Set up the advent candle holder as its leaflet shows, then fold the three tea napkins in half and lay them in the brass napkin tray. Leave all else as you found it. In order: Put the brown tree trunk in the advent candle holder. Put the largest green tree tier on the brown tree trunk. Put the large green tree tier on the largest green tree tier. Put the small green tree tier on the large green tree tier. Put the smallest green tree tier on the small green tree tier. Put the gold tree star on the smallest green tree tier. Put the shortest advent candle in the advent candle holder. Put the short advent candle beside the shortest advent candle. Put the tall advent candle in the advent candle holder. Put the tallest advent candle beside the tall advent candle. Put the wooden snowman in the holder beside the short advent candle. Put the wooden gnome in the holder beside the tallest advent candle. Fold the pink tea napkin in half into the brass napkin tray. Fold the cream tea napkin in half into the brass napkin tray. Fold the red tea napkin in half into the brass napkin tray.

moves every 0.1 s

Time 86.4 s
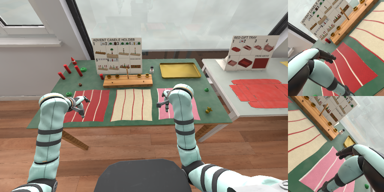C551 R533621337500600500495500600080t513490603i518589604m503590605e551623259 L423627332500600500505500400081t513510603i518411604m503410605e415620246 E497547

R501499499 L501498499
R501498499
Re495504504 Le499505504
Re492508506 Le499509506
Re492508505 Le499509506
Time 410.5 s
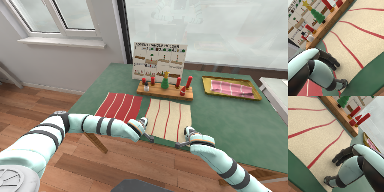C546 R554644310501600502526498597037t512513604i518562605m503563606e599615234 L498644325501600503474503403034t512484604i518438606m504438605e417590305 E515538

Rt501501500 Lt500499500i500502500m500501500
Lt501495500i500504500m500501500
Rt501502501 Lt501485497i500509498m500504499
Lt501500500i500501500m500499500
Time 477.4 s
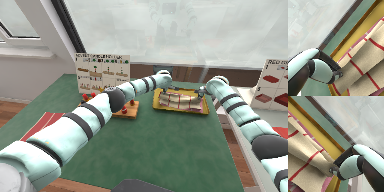C546 R587631368498600494525507597000t513537602i514548605m503547604e592586274 L533631382498600493475493403000t513464603i516452605m504454604e471570315 E515538

R499491498502500499500 L498491497502500499500
R499488497503500499500 L498487497503500499500
R499485497504500499500 L498484496504500499500e490493505
R499481497506499499500 L498481496506499498500e486491506
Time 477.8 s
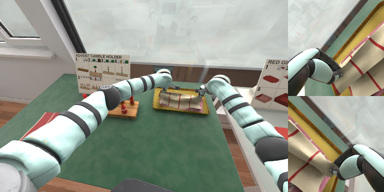C546 R587628368499600497525503597000t513537602i514548605m503547604e594586272 L533627382499600497475497403000t513464603i516452605m504454604e466569317 E515538

R498477497507499498500e511499494 L498478496507499498500
R498477496507500498500e510498494 L498477495507500498500
R499477496507500499500 L497477495507500498500
R498477495506499499500 L497478495506500499500
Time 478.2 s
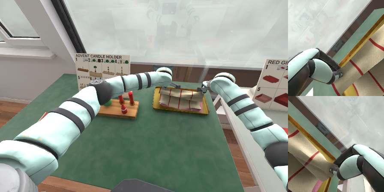C546 R587617367502600509524490597000t513537602i514548605m503547604e599586269 L533617380503599510476510403000t513464603i516452605m504454604e459565320 E515538

R498478494505499499500 L498478493504500499500
R498478494504500499500 L498477493504499499500
R498478494504500499500 L497478493504499499500i501518492
R497478493504499499500 L497479492504500499500
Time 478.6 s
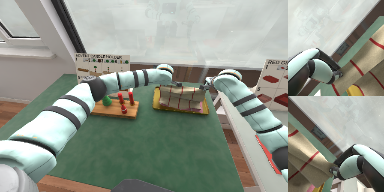C546 R587609366504599516523484596000t513537602i514548605m503547604e602586267 L532609378504599516477516404000t513464603i516452605m504454604e454562321 E515538

R498478493504499499500 L497478492504500499500
R498477494505500499500 L498478493504499499500
R498478493504500499500 L498478493504499499500
R498478493504500499500 L498478492504500499500
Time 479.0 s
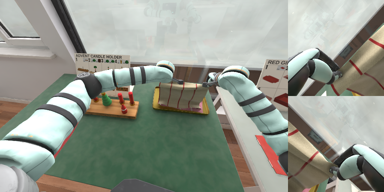C546 R586599363505597523522476595000t513537602i514548605m503547604e605585265 L531598375506597523478524405000t511463602i514452605m504453604e451559322 E515538

R498478493504500499500 L497478492504500500500
R497478492504499499500 L497478492503500500500e495489501
R497479491503499499500 L497479491503500499500e496489501
R497479490502500499500 L497479490503499499500
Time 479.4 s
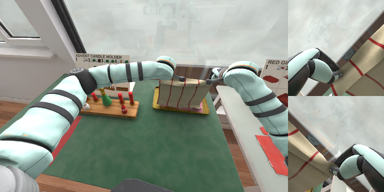C546 R585589360507596529521471593000t513537602i514548605m503547604e607584264 L531589372507596529478529407000t511463602i514452605m504453604e448554322 E515538

R497479490502500500500 L496479490502499500500
R496479490503500500500 L496480490502500500500
R496480490 L497480490502500500500
R495484486 L496483487
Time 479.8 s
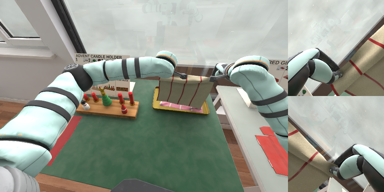C546 R584581356507595532521467592000t513537602i514548605m503547604e609582264 L529581368507594532479533408000t511463602i514452605m504453604e446551323 E515538

R495488483 L494488483
R494494480 L494494480499500500500
R494499479498500500500e506501494 L494499479498500500500
R494503480497500500500 L494503479497500501500e495498500
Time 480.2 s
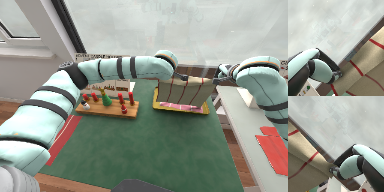C546 R582578349507595532521467592000t513537602i514548605m503547604e611583261 L527578361507595531479532408000t511463602i514452605m504453604e444549323 E515538

R495506481497500501500 L494506481497500501500
R496510485496500501500 L496510485497500501500
R497515489496500501500 L497515489496500501500
R498518492496500501500 L498518491496500501500
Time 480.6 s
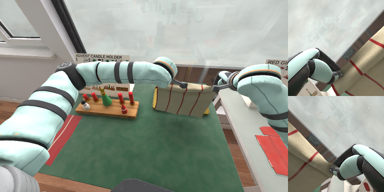C546 R580584341506596527521473594000t513537602i514548605m503547604e613585258 L525583354506596526479527406000t511464602i514452605m504453604e442550323 E515538

R498518492496500501500 L498518492496500501500
R498517490496500500500 L498517490496500501500
R497516488497500500500 L498516488497500501500
R497515486497500501500 L497515486497500501500
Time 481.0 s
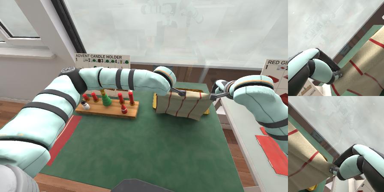C546 R579591338505598522522478595000t513537602i514548605m503547604e613589254 L525591350505598521478522405000t511464602i514452605m504453604e442554322 E515538

R497514486497500501500 L497515485497500500500
R497514485496500501500 L497514485497500500500
R498514484496500501500 L497513485496500501500
R497513484497500500500 L497513485496500501500
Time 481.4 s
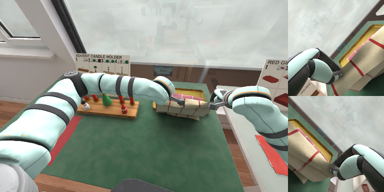C546 R578599331503599517522483596000t513537602i514548605m503547604e614592249 L524598344504598517478517404000t511464602i514452605m504453604e442558322 E515538

R497513485497500500500 L497513484497500501500
R497513485496500501500 L497514484497500501500
R497513484496500501500 L497514484496500501500
R497513484496500501500 L497513484496500501500
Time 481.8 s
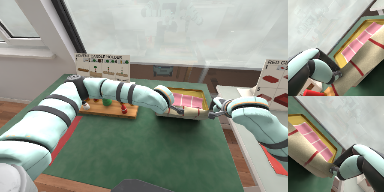C546 R577606324502599511522489597000t513537602i514548605m503547604e615595244 L522606336502599511478511403000t511464602i514452605m504453604e442561322 E515538

R497513485497500501500 L497513484497500501500
R497513485497500500500 L497513484497500501500
R498513484496500500500 L497513484496500501500
R497513484497500501500 L497514484497500500500
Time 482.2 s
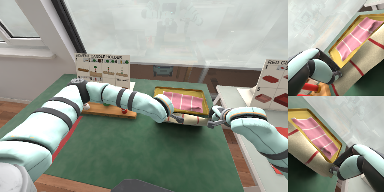C546 R576613317501600506522494597000t513537602i514548605m503547604e615597239 L521613329501600506478506403000t511464602i514452605m504453604e443565321 E515538

R497514485497500501500 L497514485498500500500e502507499
R497514485 L497513485497500501500
R497514485498500500500 L498513485
R497514484497500500500 L497514484498500500500
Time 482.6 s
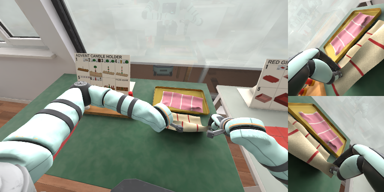C546 R575619310501600503522497597000t513537602i514548605m503547604e616600232 L520619322500600502478502403000t511464602i514452605m504453604e444568321 E515538

R497513484 L497514484498500500500
R497513485498500501500 L497514484497500501500
R497514485497500501500 L497513485
R497514485 L497514485498500500500
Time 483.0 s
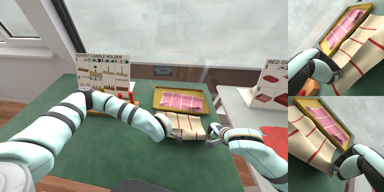C546 R574625304499600499522501598000t513537602i514548605m503547604e615602226 L520625316500600499478499403000t511464602i514452605m504453604e444573319 E515538

R497514485498500500500 L497514484498500500500
R497513485497500500500 L497513484498500501500
R497513485 L497514485497500501500
R498512487499500500500 L498512487
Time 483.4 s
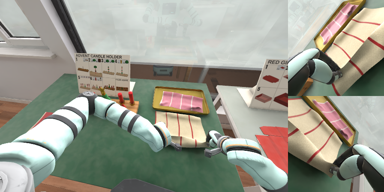C546 R573632298499600496522504597000t513537602i514548605m503547604e615604220 L518632310499600496478496403000t511464602i514452605m504453604e445578318 E515538

R498510489 L498510489
R498507492 L498507492
R498504494 L498504495
R499501497
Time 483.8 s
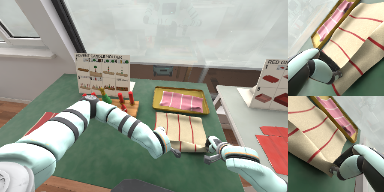C546 R572637293499600495522505597000t513537602i514548605m503547604e615605216 L518637306499600495478495403000t511464602i514452605m504453604e446581316 E515538

L499500499
L499499499
R499499499
hold
hold
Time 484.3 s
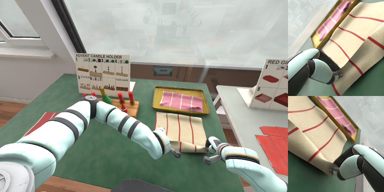C546 R572637293499600495522505597000t513537602i514548605m503547604e615605216 L518637305499600495478495403000t511464602i514452605m504453604e446581316 E515538

L500499500
L500500501
L500499500
hold
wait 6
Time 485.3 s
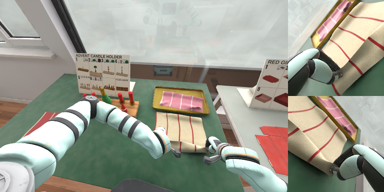C546 R572637293499600495522505597000t513537602i514548605m503547604e615605216 L518637306499600495478495403000t511463602i514452605m504453604e446581316 E515538

R498499494 L498500494
R497500488 L497500488
R497500487 L497500487
R497500488 L497500488
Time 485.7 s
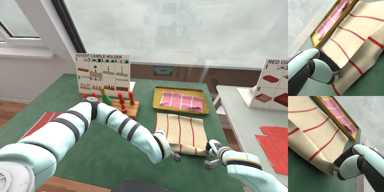C546 R571638290499600495522505597000t513537602i514548605m503547604e615605212 L517638302499600495477495403000t511463602i514452605m504453604e447583316 E515538

R498500491 L498499491
R498499495 L498499494m500506497
R499498497t502513494i503487495m501496498 Lt503486494i503514494m500503498
Rt501500500i503495499m500501500 Lt502499499i503505498m500499500
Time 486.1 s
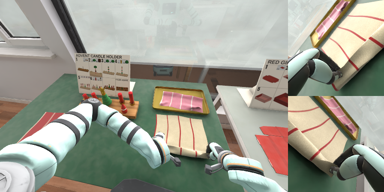C546 R571638287499600495522505597000t513537602i514548605m503547604e615605210 L517638299499600495478495403000t512463602i515452605m504453604e447584315 E515538

Rt500491502i503502500m500504501 Lt501508502i503498500m500496501
Rt499490502i502504500m500504501 Lt500510502i501496500m499495501
Rt498490502 Lt500510502i501495500
Rt499495501 Lt500505501i500497500
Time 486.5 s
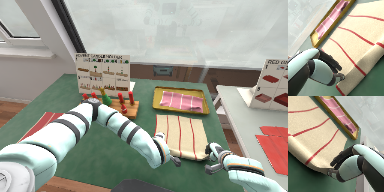C546 R571638287499600495522505597010t513528604i518551605m504551605e615605210 L517638299499600495478495403010t513472604i518449605m503448605e447584315 E515538

Rt500499500
Rt500498500i500502500m500503500 Lt500502500i500497500m500498500
Ri499503500 Lt500502500
hold
hold
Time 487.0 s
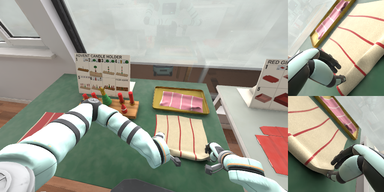C546 R571638287499600495522505597016t513525605i518554605m504554605e615605210 L517638299499600495478495403016t513475605i518446605m503446605e447584315 E515538

Rt500497500i500502500m500502500 Lt500503500i500498500m500497500
Rt500496500i500503500m500503500 Lt500503500i500497500m500496500
Rt500497500i500502500 L499498499i500498500m500497500
R499496499t500495500i500505500m500505500 L499496499t500505500i500495500m500495500
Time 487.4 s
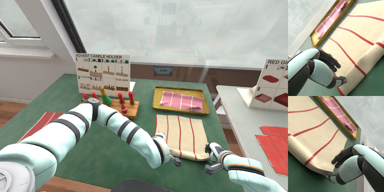C546 R571638287499600495522505597023t512521605i517557605m504557605e615605210 L517638299499600495478495403023t513478605i518443605m503443605e447584315 E515538

R499495499t500498500i500502500m500502500 L500495499t500502500i500498500m500498500
R499494500t500494500i500506500m500506500 L500494499t500506500i500494500m500494500
R499492500t500498500i500502500m500502500 L499492499t500502500i500498500m500498500
R499490499t500493500i500506500m500507500 L499490500t500507500i500493500m500494500
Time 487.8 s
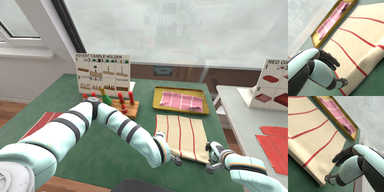C546 R571635287499600495522505597032t512517605i517562605m503562605e615605211 L517635299499600495478495403032t513483605i518438605m503438605e447583316 E515538

R499489500t500498500i500501500m500502500 L499489500t500502500i500498500m500499500
R500488502t500493500i500506500m500507500 L499489502501500500500t500507500i500494500m501494500
R500488505502500500500t501498500i500502500m500501500 L500488505502500499500t500502500i500499500m501499500
R500490510t501493500i500507500m500506500 L500490509502500499500t500507500i500494500m500493500
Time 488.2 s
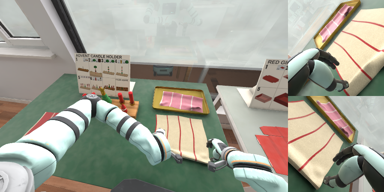C546 R571631288499600496522504597042t512512605i517566605m503567606e616604213 L517631301499600496477496403041t512488605i518434605m504434605e447580317 E515538

R500493514502500499500m500505500 L500494513502500500500i500495500
R500498517503500499500 L501498517503500500500
R501502519t500498500 L501502519m500498500
R502505518 L501505518501500499500e494498501
